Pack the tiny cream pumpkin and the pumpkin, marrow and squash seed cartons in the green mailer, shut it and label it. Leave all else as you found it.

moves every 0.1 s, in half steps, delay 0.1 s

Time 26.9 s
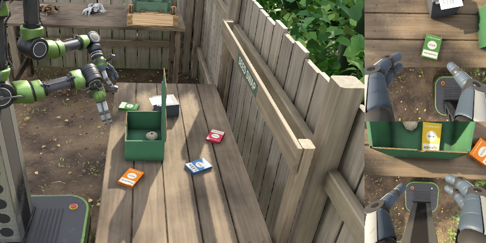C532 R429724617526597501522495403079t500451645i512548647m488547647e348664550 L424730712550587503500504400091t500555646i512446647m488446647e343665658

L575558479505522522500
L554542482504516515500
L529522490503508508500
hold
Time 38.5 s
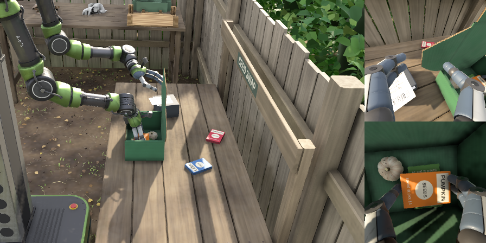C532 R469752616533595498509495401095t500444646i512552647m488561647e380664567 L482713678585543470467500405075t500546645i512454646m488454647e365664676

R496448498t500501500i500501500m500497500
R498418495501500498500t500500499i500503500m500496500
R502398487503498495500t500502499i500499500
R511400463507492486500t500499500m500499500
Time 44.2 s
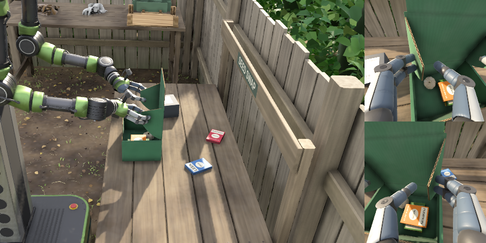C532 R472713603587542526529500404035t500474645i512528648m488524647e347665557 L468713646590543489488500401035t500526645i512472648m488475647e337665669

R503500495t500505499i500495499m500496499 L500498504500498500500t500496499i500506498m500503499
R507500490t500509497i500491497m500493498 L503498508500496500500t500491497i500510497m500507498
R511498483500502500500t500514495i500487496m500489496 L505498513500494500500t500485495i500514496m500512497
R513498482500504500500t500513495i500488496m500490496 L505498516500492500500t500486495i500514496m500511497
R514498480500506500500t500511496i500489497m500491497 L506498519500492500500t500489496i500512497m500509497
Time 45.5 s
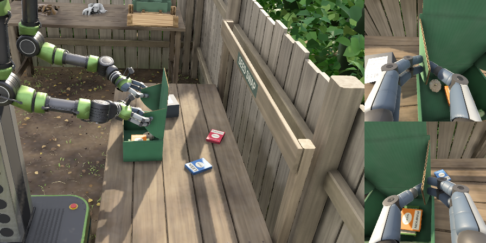C532 R477713597588543522524500403000t500493640i512511643m488509643e349665558 L470713652590542497497500400005t500510642i512487644m488489644e337665669

Rt500509497i500491497m500490497 Lt500494497i500506498m500505498
Lt500493497i500507498m500506498
Rt500510496i500490497m500489496
R498500499i500489496 Lt500493498i500508498m500507498
R497500501501500498500t500511495m500488495 L496500498t500492497i500509497
R491506500501500494500i500489496 L490506497500500496500t500491496i500510496m500508497
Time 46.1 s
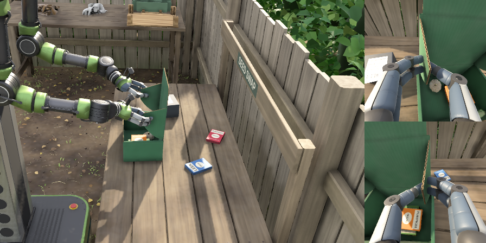C532 R476713597588543522524500403000t500494641i512511644m488509644e349665558 L470713652591542497497500400000t500507641i512489644m488491644e337665669

R483512498503500490500 L483512498500500491500t500489495i500512496m500510496
R477518497504500488500 L477518497500500487500
R472522497504500487500 L473520496500500487500t500489495m500511496
R474524498503498486500 L473524496498502486500t500488494i500512495
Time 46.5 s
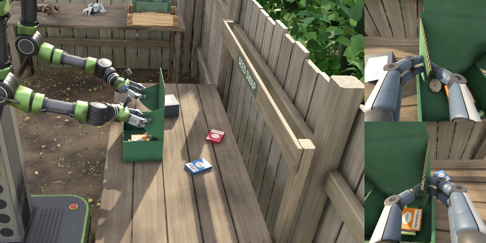C532 R474715596590537522524500403000t500494641i512510645m488509644e347665558 L467715651593537497497500400000t500507642i512490644m488492644e335664669

R474526498503498486500 L475526497498502486500m500511495
R477526497503500486500 L477528497500500487500
R479528498504500487500 L477528497500500487500
R479530498504500487500 L479532497500500487500
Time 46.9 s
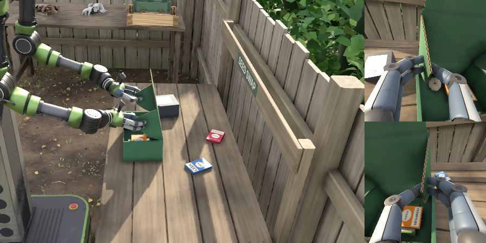C532 R469718596593529523524500403000t500494641i512510644m488509644e345664557 L463718651596529497497500400000t500507642i512491644m488492645e333664669

R481532497504500487500 L481532497500502487500
R483532498503500486500 L484534496500502487500
R485532499503500486500 L486534497500500487500
R487532500503498486500 L486534497498500486500
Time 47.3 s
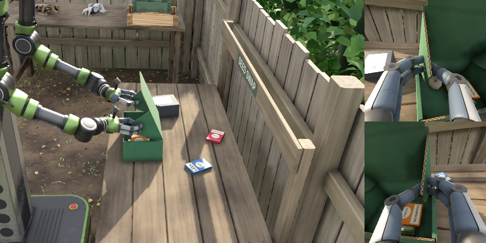C532 R466723596595521524524500403000t500494641i512510644m488508644e346664557 L460723650598521497497500400000t500507642i512491644m488492645e333664669

R489532499504498488500 L487534498500500487500
R491530500504500488500 L490534497500500487500
R492526498503500490500 L492530498499500488500i500510497m500512494
R496518500t500513493i500491497m500488494
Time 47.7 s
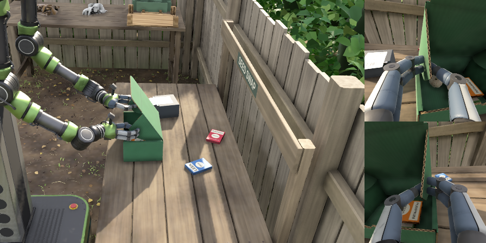C532 R464728595596512524524500403000t500493642i512510644m488508644e349665558 L457728650599512497497500400000t500507642i512491643m488492645e337665669

hold
hold
R499500502500500500500
hold
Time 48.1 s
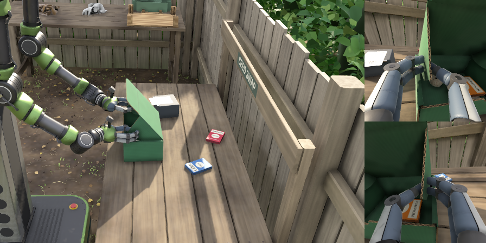C532 R463730595597509524524500403000t500493642i512510644m488508644e352665558 L456730650600509497497500400000t500507642i512491644m488492645e339665669

hold
hold
R501500498t500510495i500493498m500490496
R500500496t500503499i500498500m500497499
R502500492t500499500i500501500m500501500
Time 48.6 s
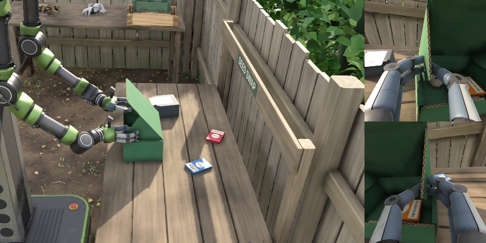C532 R463730595597509524524500403000t500493642i512510644m488509645e352665558 L456730650600509497497500400000t500507642i512491644m488492645e339665669

R502500492t500498500i500502500m500502500
R502500492t500497500i500503500m500502500
R497500492t500498500
R479498492
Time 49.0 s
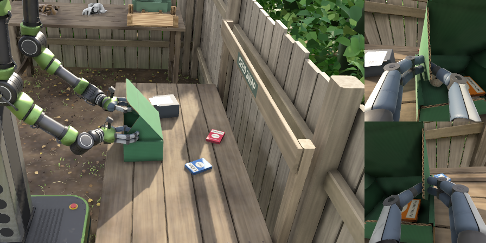C532 R463730593597509524524500403005t500490642i512513644m488512645e352665558 L456730650600509497497500400000t500507642i512491644m488492645e339665669

R458496490t500499500m500502499
R437492491496498498500t500499500 Lt500487494i500509498
R428486491491494496500t500496500i500502500m500504499
R431476495484490492500t500492502i500505501m500506501
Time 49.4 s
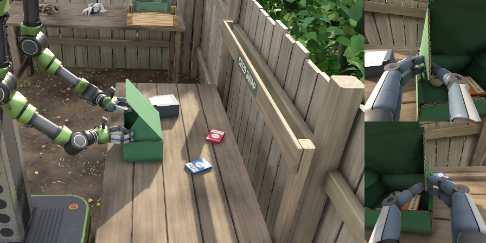C532 R456729592596509525525499403007t500489642i512514645m488513644e346665558 L457730650600509497497500400000t500507642i512492644m488492645e340665669

R441466498477488488500t500491502i500506501m500507502
R452456503473486487500t500490502i500508501m500508502
R458448508471484486500t500492501i500507501
R464438514471482486500t500492501i500508501m500507501
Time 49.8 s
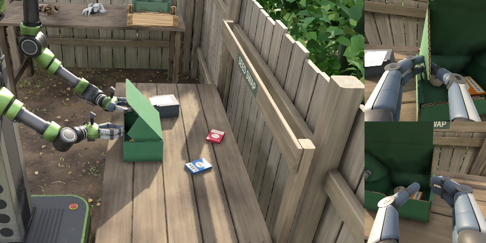C532 R446723592595507531532484407025t500479644i512520646m488521646e334662560 L456730650600509497497500400000t500507642i512491645m488492645e340665669

R469430518470480485500
R476422526470480485500t500493501i500506500m500507500
R482414531470478485500
R489408537468478484500t500494500i500506500m500506500
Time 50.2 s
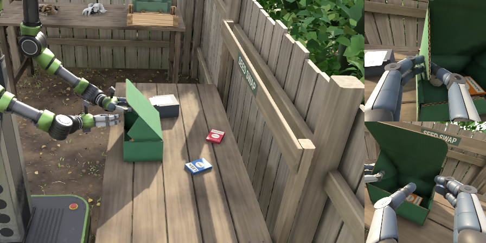C532 R440709597591505542541462417041t500470645i512528646m488529646e322657560 L456730650600509497497500400000t500507642i512491645m488492645e340665669

R496404536467478486500t500496500
R505406536465478485500t500496500i500505500m500504500
R511410532465476485500t500497500m500504500
R520416528465478485500i500503500
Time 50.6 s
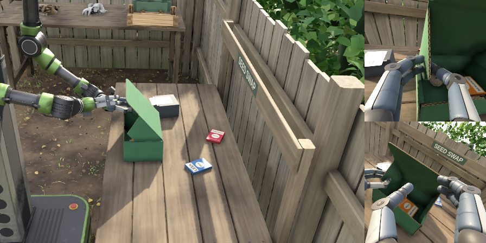C532 R440693603584508553547442434051t500465645i512533646m488533646e318656556 L456730650600509497497500400000t500507642i512491645m488492645e340665669

R529422523464478487500
R536428518464480487500
R542434514464480487500
R547444512461480488500
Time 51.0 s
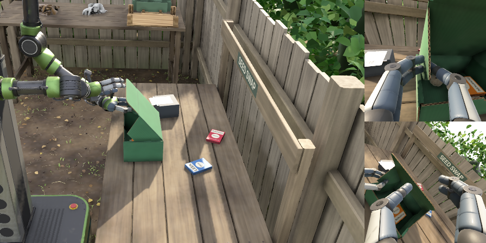C532 R446680607578513561549425454053t500464645i512535646m488535646e325659555 L456730650600509497497500400000t500507642i512491645m488492645e340665669

R552454512461480488500
R555466511461480488500
R555476510461482488500
R555488510461482488500
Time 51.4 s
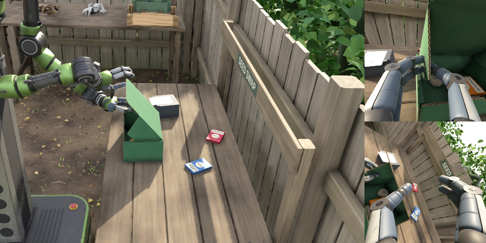C532 R454674609572521566547415476054t500464645i512535646m488535646e336662555 L456730650600509497497500400000t500507642i512491645m488492645e340665669

R555496511463484489500
R547504512467486490500
R539508511473488491500
R523508507483492494500
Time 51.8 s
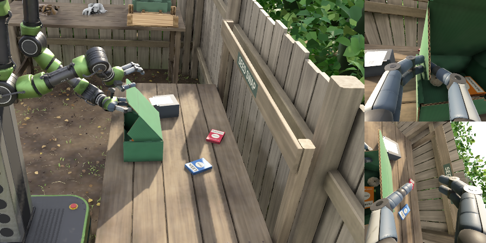C532 R463673611568531567542409500054t500464645i512535646m488535646e350665557 L457730650600509497497500400000t500507642i512491645m488492645e340665669

hold
hold
hold
hold
hold
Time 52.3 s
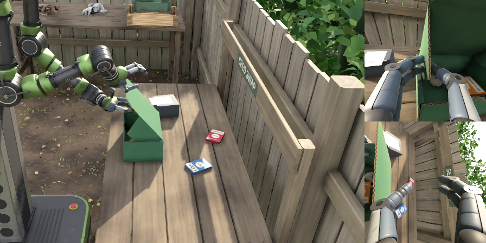C532 R465674612567533567540409505054t500464645i512535646m488535646e355666558 L457730650600509497497500400000t500507642i512491645m488492645e340665669

hold
R497500496
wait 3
R487512500499500502500
R474526498
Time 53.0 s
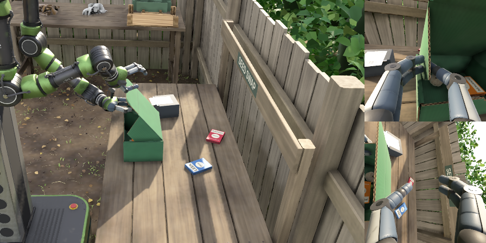C532 R465674612567533567540409505054t500464645i512535646m488535646e354666558 L457730650600509497497500400000t500507642i512491645m488492645e340665669

R464540496500502504500
R461546494499502506500
R462548495498502508500
R467552495497500510500
